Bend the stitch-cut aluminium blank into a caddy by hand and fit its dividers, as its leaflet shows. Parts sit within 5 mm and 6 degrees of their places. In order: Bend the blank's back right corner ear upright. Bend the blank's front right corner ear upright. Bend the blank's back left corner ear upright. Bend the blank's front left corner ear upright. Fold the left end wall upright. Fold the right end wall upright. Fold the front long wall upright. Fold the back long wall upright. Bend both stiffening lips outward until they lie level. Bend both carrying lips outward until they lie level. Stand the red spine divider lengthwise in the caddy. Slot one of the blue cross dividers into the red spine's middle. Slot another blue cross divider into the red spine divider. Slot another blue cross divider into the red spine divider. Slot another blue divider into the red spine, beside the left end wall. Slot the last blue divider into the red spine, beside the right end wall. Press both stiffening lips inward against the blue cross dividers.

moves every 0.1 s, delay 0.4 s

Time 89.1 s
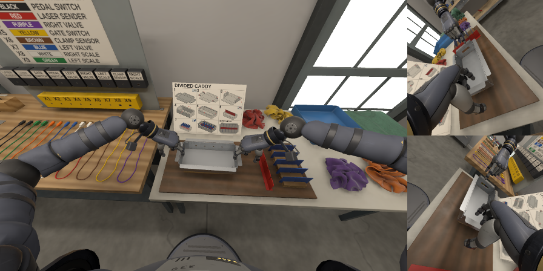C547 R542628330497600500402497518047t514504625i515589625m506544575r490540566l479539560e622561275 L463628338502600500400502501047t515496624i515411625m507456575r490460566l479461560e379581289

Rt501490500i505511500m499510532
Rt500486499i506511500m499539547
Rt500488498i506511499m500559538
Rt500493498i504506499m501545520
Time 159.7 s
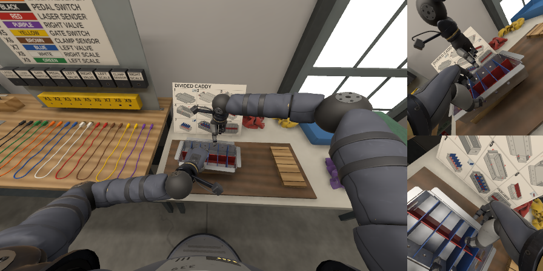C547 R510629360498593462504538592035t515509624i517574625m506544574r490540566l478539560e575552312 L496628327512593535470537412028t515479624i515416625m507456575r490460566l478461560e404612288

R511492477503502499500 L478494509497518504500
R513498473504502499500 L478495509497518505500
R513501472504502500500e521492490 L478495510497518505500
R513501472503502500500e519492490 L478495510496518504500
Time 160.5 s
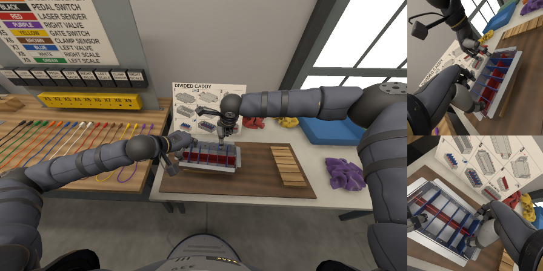C547 R516619346498595469508531595040t515509624i515584625m506544574r490540566l478539560e587544307 L480616334513597522428525435040t515491624i515416625m507456575r490460566l478461560e380588287

R513501472503503499500 L479495510496519505500
R512502473503502500500e512499491 L479496509497519505500
R510507477502502500500e508500494 L479495509497518504500
R508511483502501500500 L479495509497518504500
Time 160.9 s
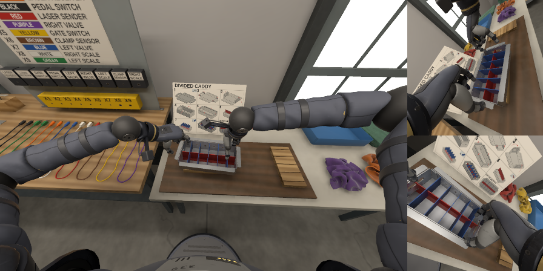C547 R522620334497597474511526596040t515509624i515584625m506544574r490540566l478539560e595543302 L471614338512598514412517455040t515491624i515416625m507456575r490460566l478461560e373577285

R504514490 L480495509497519505500
R502515496 L480496509497519505500
R501515499 L481496509497517505500
R500513500 L483497508497514504500
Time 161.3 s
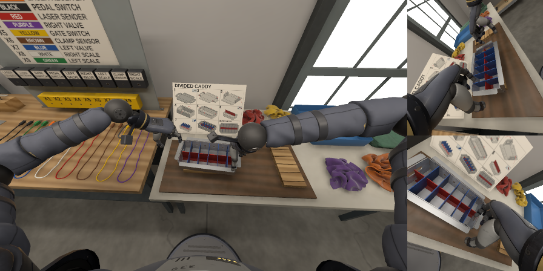C547 R526622323496598479514521597040t515509624i515584625m506544574r490540566l478539560e600543299 L461612342508599507402509480040t515491624i515416625m507456575r490460566l478461560e373573286

R500509499 L488497505498511503500
R500506500 L492498503499507502500
hold
L499500500
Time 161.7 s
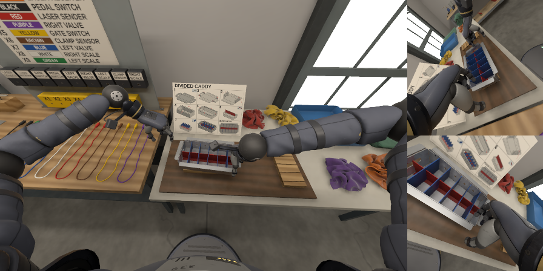C547 R527628321497598479514521597040t515509624i515584625m506544574r490540566l478539560e601547298 L453610346502600502400502506040t515491624i515416625m507456575r490460566l478461560e376572290

hold
hold
R500503499t500505500i500495500
R500507499500501500500
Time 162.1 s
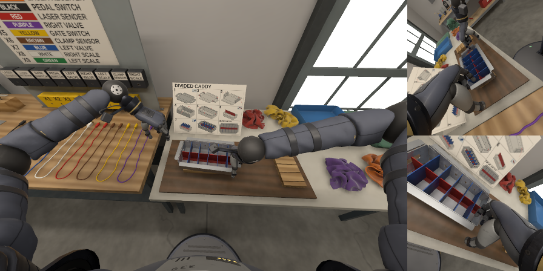C547 R527631322497598479514521597040t515509624i515584625m506544574r490540566l478539560e600549299 L450610347500600500401500515040t515491624i515416625m507456575r490460566l478461560e378571293

R499508499t500505500i500495500
R499508500t500504500i500495500
R500508500t500503500i500495500
R500507499t500503500i500495500
R500504499t500504500i500495500
Rt500504500i500495500
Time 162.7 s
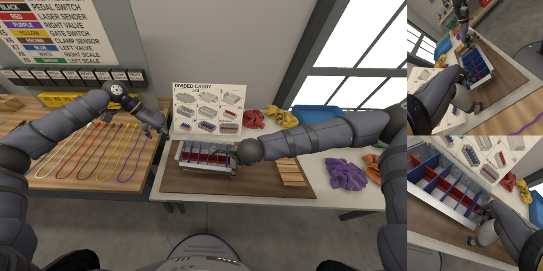C547 R527633321496598479515521597033t515513624i515580625m506544574r490540566l478539560e600551300 L450610347500600500401500515040t515491624i515416625m507456575r490460566l478461560e378571293

Rt500504500i500494500
Rt500504500i500494500
Rt500504500i500494500
Rt500505500i500499500
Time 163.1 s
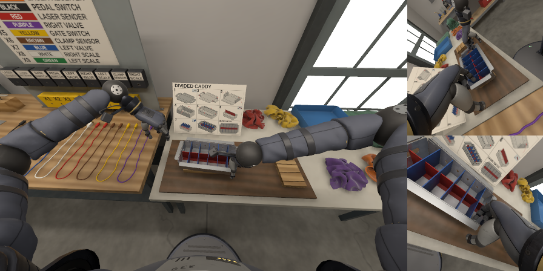C547 R527636321496598479515521597027t515517624i515574626m506543574r490540566l478539560e599552300 L450610347500600500401500515040t515491624i515416625m507456575r490460566l478461560e378571293

Rt500505500
Rt500505500
Rt500505500
Rt500505500
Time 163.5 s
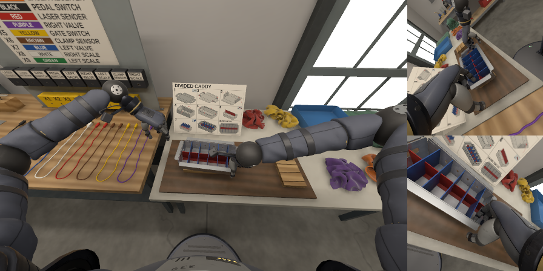C547 R527636321496598479515521597020t515522625i515569626m506543574r490540566l478539560e599552300 L450610347500600500401500515040t515491624i515416625m507456575r490460566l478461560e378571293

Rt500505500
Rt500504500
Rt500505500
Rt500504499i501493499
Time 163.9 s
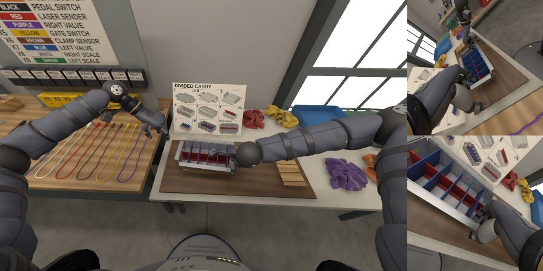C547 R527636321496598479515521597014t515527625i515570626m506543574r490540566l478539560e600552300 L450610347500600500401500515040t515491624i515416625m507456575r490460566l478461560e378571293

Rt501511496i502486496m500500498r500500498l501500498
Rt501517493i502479493m500500497r500500497
Rt502519493i503479493m500500497l501500497
Rm500500497r500500497l501500497
Ri503483495m500500497r500500497
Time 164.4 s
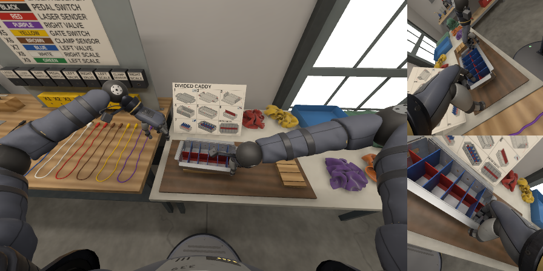C547 R527636321496598479515521597009t515532625i515569626m506543574r490540566l478539560e600552300 L450610347500600500401500515040t515491624i515416625m507456575r490460566l478461560e378571293

Rm500500497r500500497l500500498
Rm500500497r500500497l500500498
R499498501
Rm500500497r500501497l500501498
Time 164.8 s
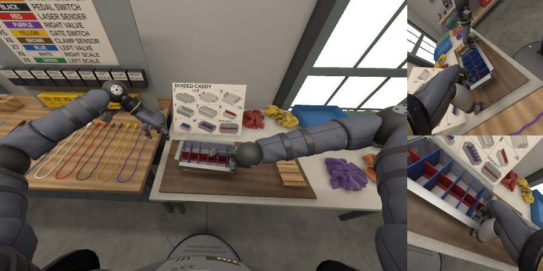C547 R527636321497598480515521597005t516534624i516565625m506544570r490540562l479539556e599553300 L450610347500600500401500515040t515491624i515416625m507456575r490460566l478461560e378571293

hold
Rm500500497l500501498
hold
Rt501509497i501491498m500500499
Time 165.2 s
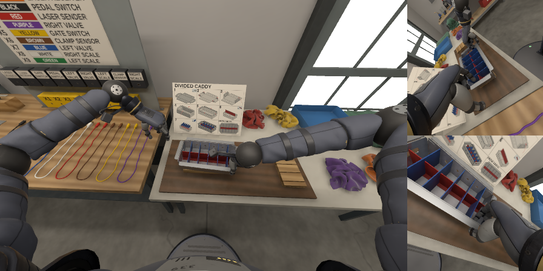C547 R527636321496598480515521597005t516534624i516565625m506544567r490540559l479539554e599553300 L450610347500600500401500515040t515491624i515416625m507456575r490460566l478461560e378571293

Rt500501500i501500500m500500501l500500501
Rt500498500i500501500
Rt500498500i500502500
Rt501497500i500503500m500500501
Rt500490500i500509500m500500503r500500502l500500502
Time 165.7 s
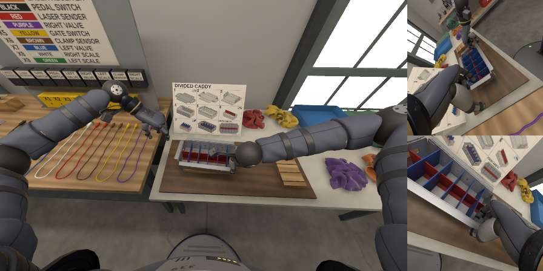C547 R526636321496598480515521597005t516534624i516565625m506544564r490541557l479540552e599552300 L450610347500600500401500515040t515491624i515416625m507456575r490460566l478461560e378571293

Rt500478500i500517501m500500506
Ri499515500m500500506r500499506l501498503
Rt500487500i500508500m500500506l501498503
Ri500502500l501499503
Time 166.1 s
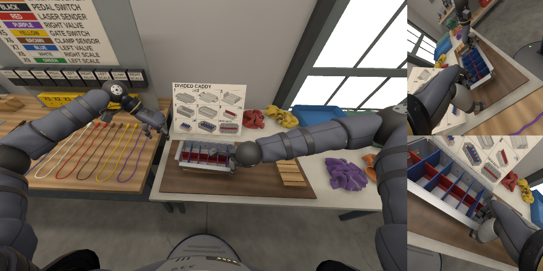C547 R526635321496598480515521597010t515530624i516568625m506544565r490541558l478540553e599552300 L450610347500600500401500515040t515491624i515416625m507456575r490460566l478461560e378571293

Rr500500502
Rm500500501r500500502l500500502
hold
hold
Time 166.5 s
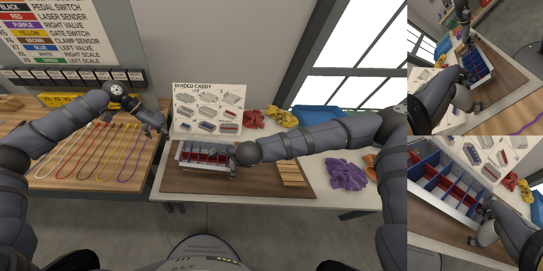C547 R526635322496598480515521597037t515511624i515584626m506543571r491540562l479539555e599552300 L450610347500600500401500515040t515491624i515416625m507456575r490460566l478461560e378571293

Rl500501501
R500498500
R500492500e498492500
R500484499
R501475499500498500500
R503467501500496500500
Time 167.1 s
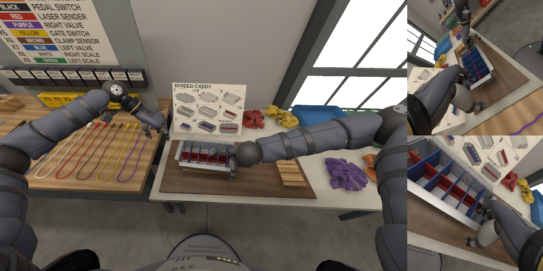C547 R526635321496598479515521597040t515509624i515584626m506543574r491540565l479539559e599552300 L450610347500600500401500515040t515491624i515416625m507456575r490460566l478461560e378571293

R505470502501492500500
R508480502502486501500
R510488503502483502500
R511493504502482502500e520495480
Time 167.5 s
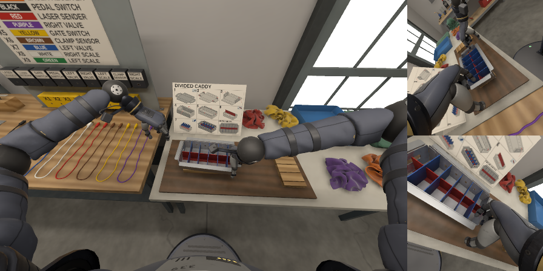C547 R527629321497598480514521597040t515509624i515584626m506543574r491540565l479539560e601548299 L450610347500600500401500515040t515491624i515416625m507456575r490460566l478461560e378571293

R511495504502482502500
R510495504502482502500
R510495504502482502500
R511496503502482501500
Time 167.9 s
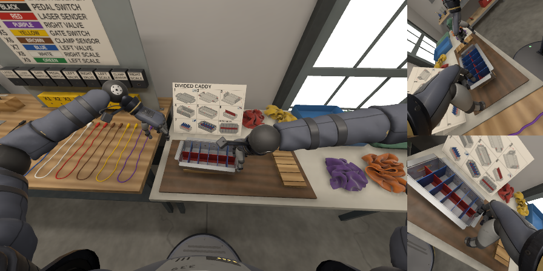C547 R530619323499598482496518598040t515509624i515584626m506543574r491540565l479539560e608543292 L450610347500600500401500515040t515491624i515416625m507456575r490460566l478461560e378571293

R511496503502482501500
R510496503502482502500
R510496504502482502500
R511495504502482502500
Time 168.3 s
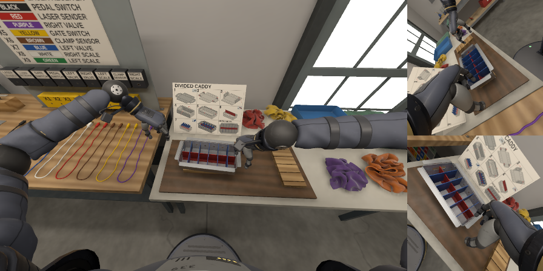C547 R534617324501599485469515594040t515509624i515584626m506543574r491540565l479539560e616542283 L450610347500600500401500515040t515491624i515416625m507456575r490460566l478461560e378571293

R511495503502481501500
R511496503502481501500e505499490
R511496504502482502500
R511495504502482502500
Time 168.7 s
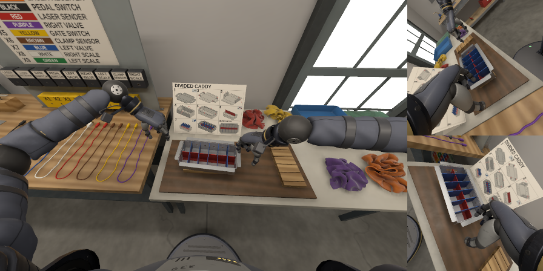C547 R539615326502599488445511583040t515509624i515584626m506543574r491540565l479539560e621543276 L450610347500600500401500515040t515491624i515416625m507456575r490460566l478461560e378571293

R511496503502482501500
R511496503502482501500
R510495504502481502500
R511496504502481502500
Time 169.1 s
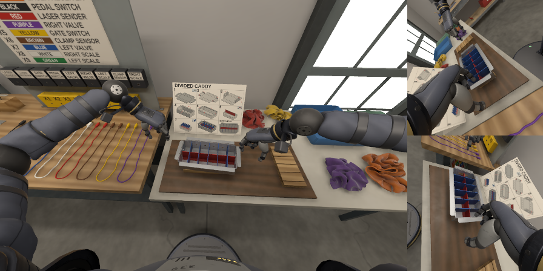C547 R544613328503600492424507565040t515509624i515584626m506543574r491540565l479539560e624543271 L450609347500600500401500515040t515491624i515416625m507456575r490460566l478461560e378571293

R510496504502482502500
R509496503502484501500
R507497502501487501500
R505498501501492501500
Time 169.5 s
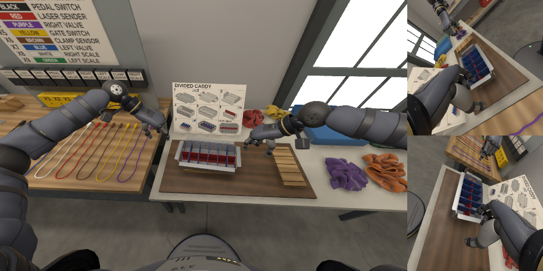C547 R548611329502600496409503542040t515509624i515584626m506543574r491540565l479539560e625546268 L450609347500600500401500515040t515491624i515416625m507456575r490460566l478461560e378571293

R503499501501495500500
Re500496500
hold
hold
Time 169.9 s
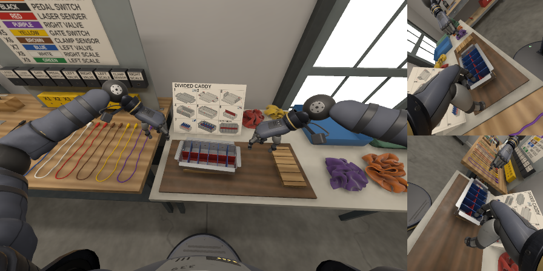C547 R552609331500600499402500519040t515509624i515584626m506543574r491540565l479539560e625548269 L450609347500600500401500515040t515491624i515416625m507456575r490460566l478461560e378571293

hold
hold
hold
R500501500
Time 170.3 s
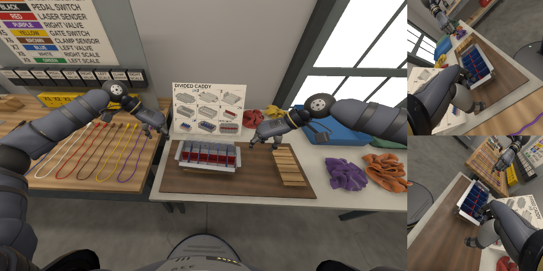C547 R553609331500600500401500515040t515509624i515584626m506543574r491540565l479539560e625548269 L450610347500600500401500515040t515491624i515416625m507456575r490460566l478461560e378571293

hold
hold
hold
hold
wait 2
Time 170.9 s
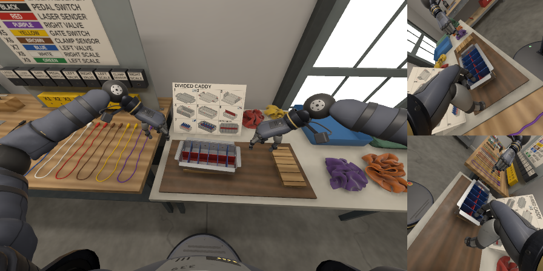C547 R553610331500600500401500515040t515509624i515584626m506543574r491540565l479539560e625548269 L450610347500600500401500515040t515491624i515416625m507456575r490460566l478461560e378571293

hold
hold
hold
hold
